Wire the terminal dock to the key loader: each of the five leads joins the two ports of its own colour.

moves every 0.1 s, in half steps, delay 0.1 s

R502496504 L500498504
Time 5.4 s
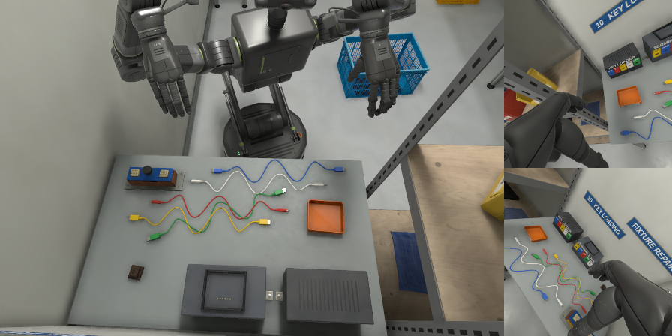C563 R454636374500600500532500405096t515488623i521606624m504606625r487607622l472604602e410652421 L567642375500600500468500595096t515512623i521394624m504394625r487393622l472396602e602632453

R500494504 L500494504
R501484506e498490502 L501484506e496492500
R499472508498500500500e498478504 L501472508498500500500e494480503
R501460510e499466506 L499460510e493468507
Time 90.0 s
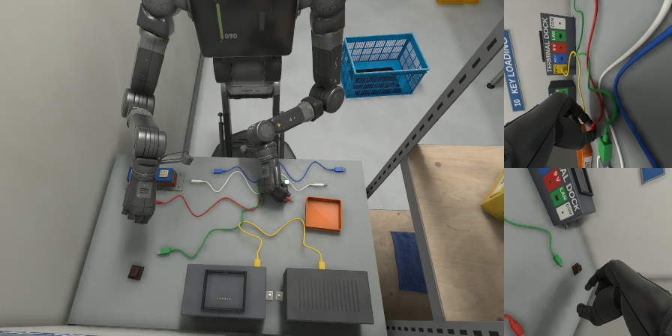C563 R419693317451587492516500401015t515526625i515568626m506543574r490540566l479539559e404684406 L523721339566568468539505592000t513464625i516442627m507457574r490460566l479461560e562700424

Lt502492497i501508496m500500497r500500497l500500497
Lt502491498i502510497
L504508502502500500500m500500497r500500497
Lm500500497r500500497l501499498
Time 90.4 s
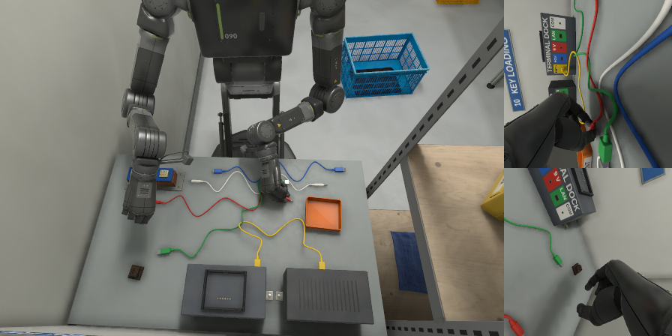C563 R419693317451587492516500401015t515526625i515568626m506543574r490540566l479539559e404684406 L523721339566568468540505592000t514463625i516442627m507457571r490460563l479461557e562700424

hold
Lm500500497r500499498l500499498
hold
hold
Lm500499498r499499499l500499499
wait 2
L504494504
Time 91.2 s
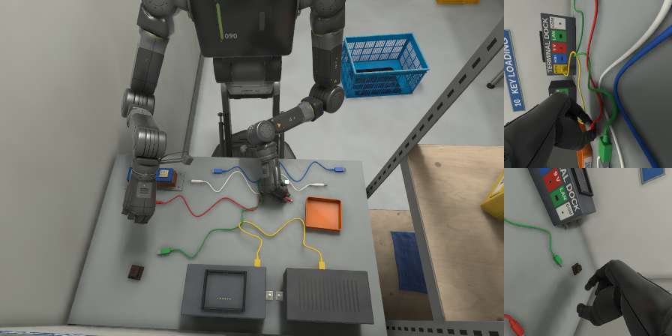C563 R419693317451587492516500401015t515526625i515568626m506543574r490540566l479539559e404684406 L523721339566568468540505592000t514463625i516442627m507456566r490458559l478459554e562700424

L506480503
L508466503502498502500
L515460507500494502500t501494498i501508497m500500501
L528468515500484504500l501501501
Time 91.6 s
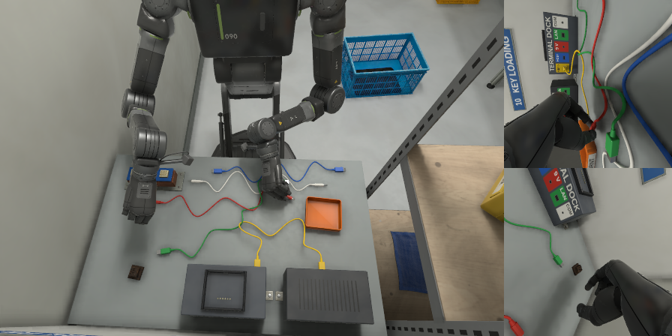C563 R419693317451587492516500401015t515526625i515568626m506543574r490540566l479539559e405684406 L524717340566569470538504592000t514463625i516443627m507456566r490458559l478459554e563700424

L543478526501476506500r500501501e509502509
L555488530503472508500i501507498m500501501
L562492532503474508500
L564496532503478508500
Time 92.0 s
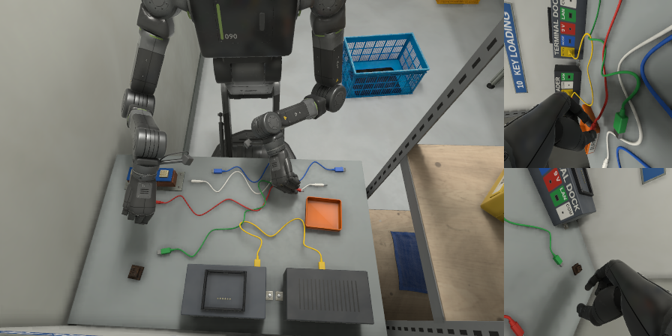C563 R419693317451587492516500401015t515526625i515568626m506543574r490540566l479539559e404685405 L533714345566572481523505597000t514463625i516443626m507456568r490459560l479460555e565700426

L563496530501484508500
L563498530501488506500
L565500527501490506500
L565502527501492506500
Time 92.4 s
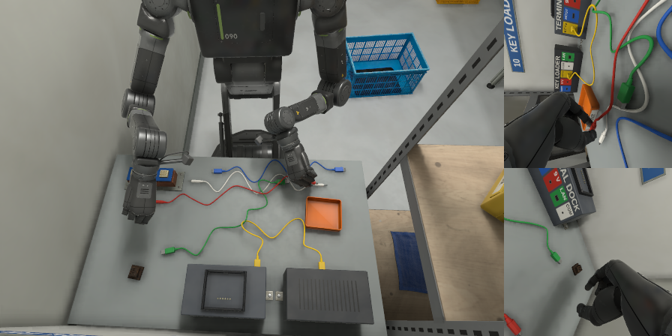C563 R419693317451587492516500401015t515526625i515568626m506543574r490540566l479539559e404685405 L545714351564576488514505599000t514463625i516443626m507456568r490459560l479460555e572700433

L565502525501492506500
L563502528501492506500
L563500528501492506500e550484535
L565500527501492506500
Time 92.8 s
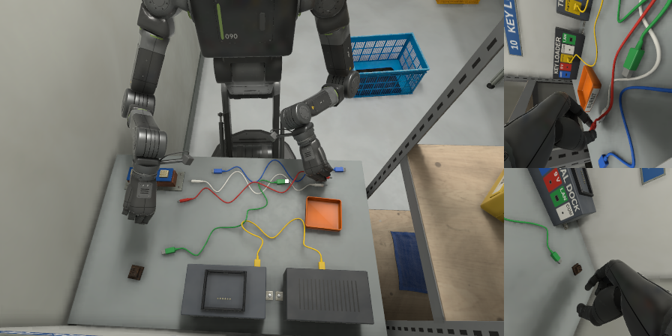C563 R419693317451587492516500401015t515526625i515568626m506543574r490540566l479539559e404685405 L557715356562578491508505600000t514463625i516443626m507456568r490459560l479460555e581698440

L565500525501492506500
L563502526501492506500
L563502528500492504500
L561502526500492504500
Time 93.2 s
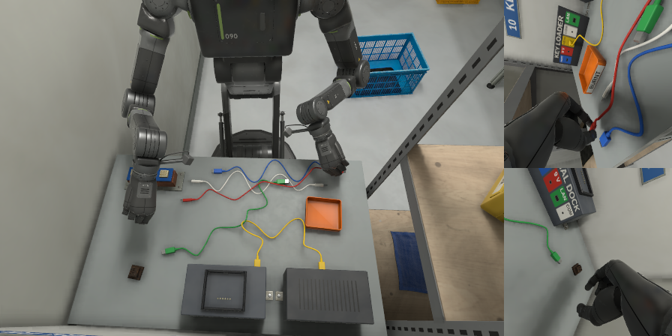C563 R419693317451587492516500401015t515526625i515568626m506543574r490540566l479539559e404685406 L570715361559581495503505600000t514463625i516443626m507456568r490459560l479460555e590694448

L555500523500492504500
L536498514
L515498507500498502500t499494498
hold
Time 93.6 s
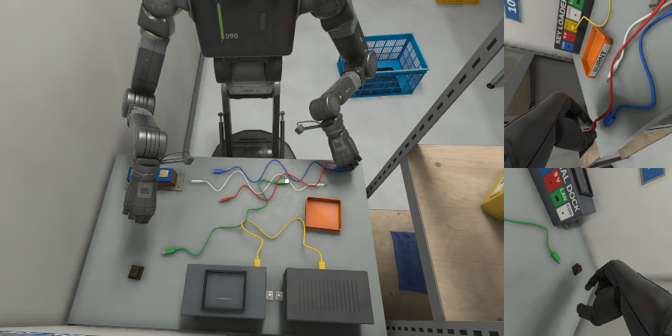C563 R419693317451587492516500401015t515526625i515568626m506543574r490540566l479539559e404685406 L577716364557582497499505600000t514463625i516443626m507456568r490459560l479460555e594691453

hold
hold
hold
L498500500t502493499
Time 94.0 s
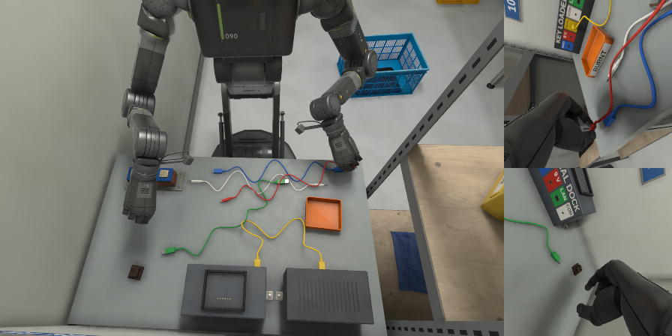C563 R419693317451587492516500401015t515526625i515568626m506543574r490540566l479539559e404685406 L577716364557582497499504600000t513464625i516443626m507456568r490459560l479460555e594691453

hold
hold
hold
hold
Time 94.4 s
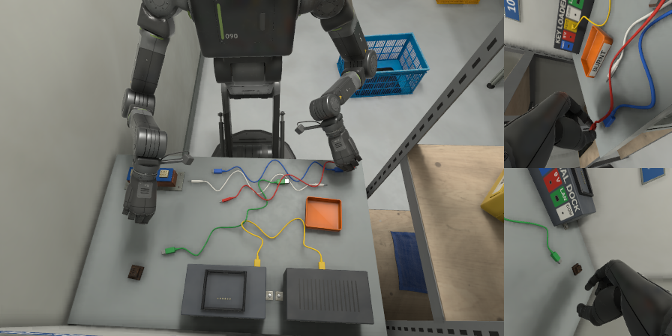C563 R419693317451587492516500401015t515526625i515568626m506543574r490540566l479539559e404685406 L577716364557582497499504600000t514464625i516443626m507456568r490459560l479460555e594691452

L500508500
L500518500
L500526500500502500500
L500522500
